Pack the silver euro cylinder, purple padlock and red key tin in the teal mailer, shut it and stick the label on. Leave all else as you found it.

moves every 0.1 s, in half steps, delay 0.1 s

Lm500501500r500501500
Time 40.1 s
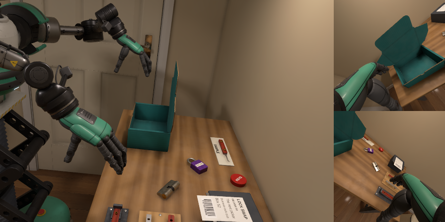C525 R470597376499600500600501500096t515488623i521606624m504606625r487607622l472604602e372510358 L476583500499600500400499500096t515512623i521394624m504394625r487393622l472396602e422564574

L499500508t500494501i500506501m500506500r500506500l500504502
L500500524t500489501i500511501m500512500r500512500l500509504
L500498545t500488501i500512501m500512500r500512500l500507504
L499498562t500487500i500512500m500512500r500512500l500504502
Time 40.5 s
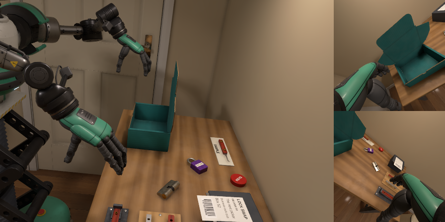C525 R470597376499600500600501500096t515488623i521606624m504606625r487607622l472604602e372510358 L476583505499600500400499500081t515501624i521405626m504405625r488405622l472403606e418564577

R498498501 L500498561t500488500i500511500m500512500r500512500l501506503
L500500545t500488500i500510500m500512500r500512500l501511503
L501500526t500488500i500511500m500512500r500512500l500515502
L501500510t500489500i500511500m500512500r500512500l500514501
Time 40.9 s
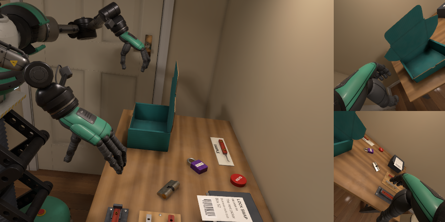C525 R470597376499600500600501500096t515488623i521606624m504606625r487607622l472604602e372510358 L476583515499600500400499500051t515486625i521420626m504420625r488420622l473416609e411564583

Lt500491500i500511500m500510500r500510500l500511500
Lt500493500i500506500m500505500r500505500l500504500
Lt500497500i500504500m500503500r500503500l500504500
Lt500501500m500501500r500501500l500503500 B501500500
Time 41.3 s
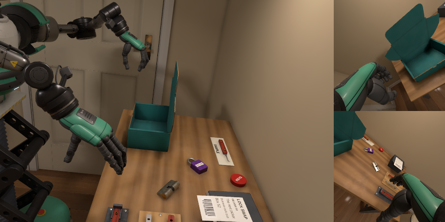C525 R470597376499600500600501500096t515488623i521606624m504606625r487607622l472604602e372510358 L476583515499600500400499500032t515477625i521430626m504430625r488429622l473426610e411564583

Lt500496499i500504499m500502499 B505502500
Lt500498500i500500499m500501500 B513504500
Li500499500 B522507500
B529509500
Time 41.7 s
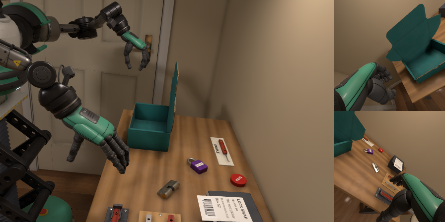C525 R474596377500600500600500500096t515488623i521606624m504606625r487607622l472604602e377510359 L480582516499600500400499500029t515475624i521431625m504431625r488430622l473428610e416564585

B533511499
B536512499
B537513500
L497498500 B536512500
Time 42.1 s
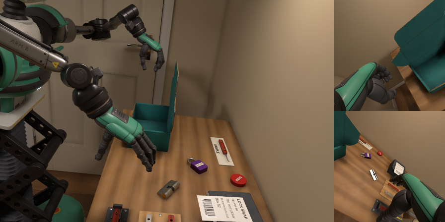C525 R490597382499600500600501499096t515488623i521606624m504606625r487607622l472604602e392510364 L496583521499600500400499500029t515475625i521431625m504431625r488430622l473428610e431564590

B533511500
B528509499
B522507500
B514504500
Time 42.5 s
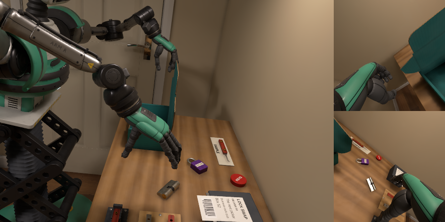C525 R503597386499600500600501499096t515488623i521606624m504606625r487607622l472604602e405510368 L509583525499600500400499500029t515475624i521431625m504431625r488430622l473428610e443564594

hold
hold
hold
hold
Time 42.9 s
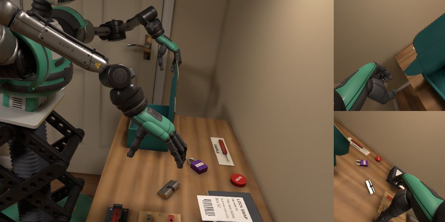C525 R503597386499600500600501499096t515488623i521606624m504606625r487607622l472604602e406510369 L510583525499600500400499500029t515475625i521431625m504431625r488430622l473428610e445564594

hold
hold
hold
hold
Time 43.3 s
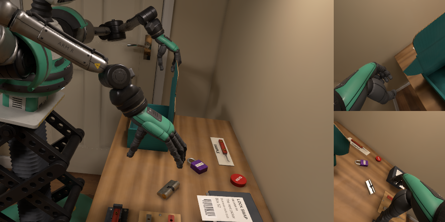C525 R504597386499600500600501499096t515488623i521606624m504606625r487607622l472604602e406510369 L510583526499600500400499500029t515475625i521431625m504431625r488430622l473428610e445564594

hold
hold
R502500499500498500500
R502500496500496500500e494518484
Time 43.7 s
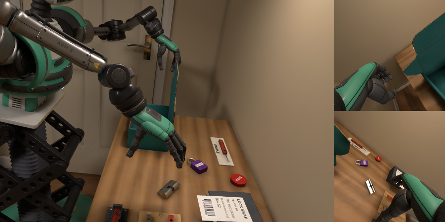C525 R504597386499600500600501500096t515488623i521606624m504606625r487607622l472604602e406511368 L510583525499600500400499500029t515475625i521431625m504431625r488430622l473428610e445564594

R503500492498492501500e492534473
R505500488497488500500e491546465
R505504488497486500500e490560458
R506506489498482501500e493572456
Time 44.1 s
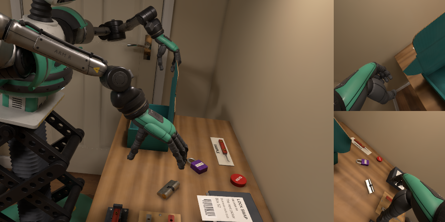C525 R505597384499600499600501508096t515488623i521606624m504606625r487607622l472604602e404520361 L510583525499600500400499500029t515475625i521431625m504431625r488430622l473428610e445564594

R508510493500478503500e499584456
R510514499498474501500e504594459
R512516505500472500500e509600465
R513518512501470502500e519604473
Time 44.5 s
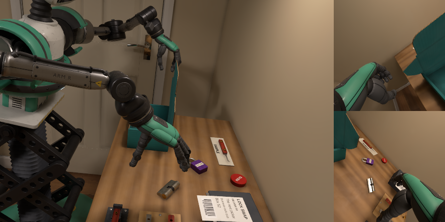C525 R507600384498600499596502526096t515488623i521606624m504606625r487607622l472604602e405540353 L510583525499600500400499500029t515475625i521431625m504431625r488430622l473428610e445564594

R513520521501468502500e524604482
R514518528500466500500
R513518534500464500500
R513514534502466499500
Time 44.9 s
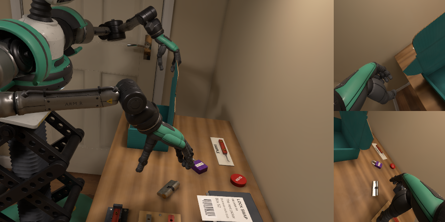C525 R510604390498600499587502550096t515488623i521606624m504606625r487607622l472604602e411561350 L510583525499600500400499500029t515475625i521431625m504431625r488430622l473428610e445564594

R512510532502470499500
R511508530502476499500
R507506526502482499500
R504504517502488499500
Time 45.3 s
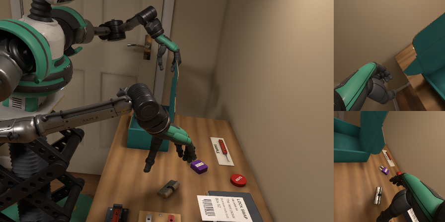C525 R512606396499600500576501565096t515488623i521606624m504606625r487607622l472604602e418574353 L510583525499600500400499500029t515475625i521431625m504431625r488430622l473428610e445564594

R501500507500494500500
R500500503500498500500
hold
hold
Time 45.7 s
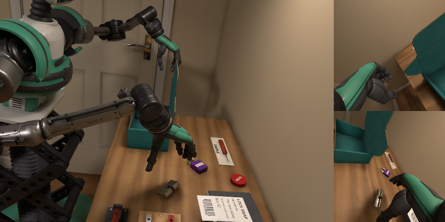C525 R512606397500600500574500568096t515488623i521606624m504606625r487607622l472604602e419575353 L510583525499600500400499500029t515475625i521431625m504431625r488430622l473428610e445564594

hold
R505514503500490500500t500505501i500495501m500495500r500495500l500497502
R512534505499478498500
R517560507499468498500t500504501i500495501m500495500r500495500l500497502
R517576507500466500500t500505501m500499500l500498501
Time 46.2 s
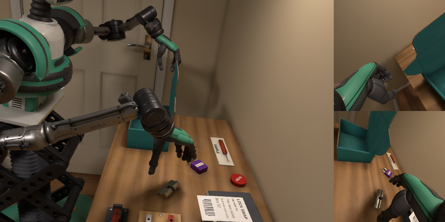C525 R514611398500600500566500575094t515493624i521601625m504602625r488602622l472602604e422581356 L510583525499600500400499500029t515475625i521431625m504431625r488430622l473428610e445564594

R511570506500476500500t500509502i500496501m500499500
R503552503t500502500i500499500
R500526500t500497499i500501499m500498500
Ri500502499m500499500
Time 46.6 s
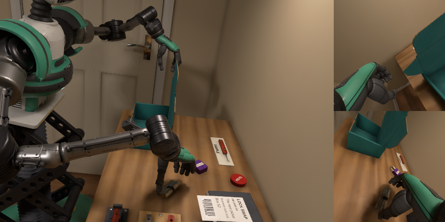C525 R516625399500600500555500584086t515498625i521598626m504600625r488600622l472600605e425586358 L510583525499600500400499500029t515475625i521431625m504431625r488430622l473428610e445564594

hold
hold
R500510497500502500500t500506500i500494500m500495500r500495500l500499501
R502518496500504500500t500506500
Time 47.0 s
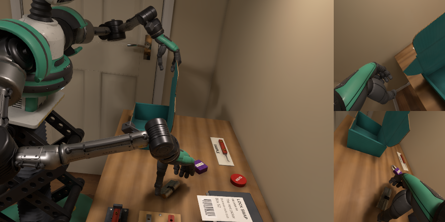C525 R516626399500600500555500583087t515496624i521597625m504598625r488599622l472600605e424586358 L510583525499600500400499500029t515475625i521431625m504431625r488430622l473428610e445564594

R502522496500504500500t500505500i500494500m500495500r500495500l500498501
R499520498t500505500i500494500m500495500r500495500l500495502
R500516500t500505500i500494500m500495500r500495500l500495502
R500512500t500505500i500494500m500495500r500495500l500495502
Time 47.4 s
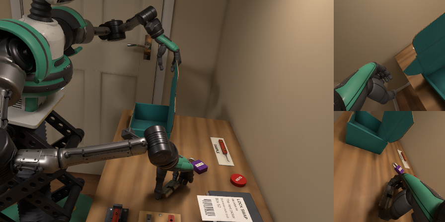C525 R516630398500600500557500582072t515503624i521589625m504591625r488592622l473592608e424587359 L510583525499600500400499500029t515475625i521431625m504431625r488430622l473428610e445564594

Rt500505500i500500501m500495500r500495500l500494501
R499510498i500501500m500495500r500495500l500496500
Rt500501500m500495500r500495500l500498500
Rt500502500m499500500r500496500l499501499
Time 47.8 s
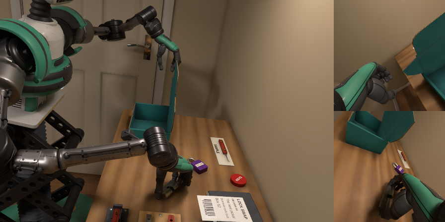C525 R516630398501600500557500582069t515505624i521588625m504588625r488585622l473583611e424588359 L510583526499600500400499500029t515475625i521431625m504431625r488430622l473428610e445564594

Rt500513500i500494500m500497500l499502498
Rt501525498i500489500m500495500
Rt502532496i500485499m500492499
hold
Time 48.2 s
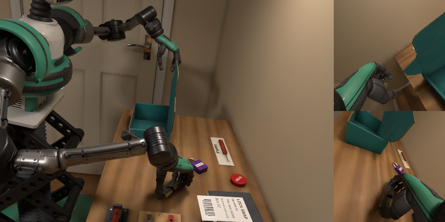C525 R516630398501600500557500582065t515508624i521587625m504588625r488583622l472585609e424588359 L510583526499600500400499500029t515475625i521431625m504431625r488430622l473428610e445564594

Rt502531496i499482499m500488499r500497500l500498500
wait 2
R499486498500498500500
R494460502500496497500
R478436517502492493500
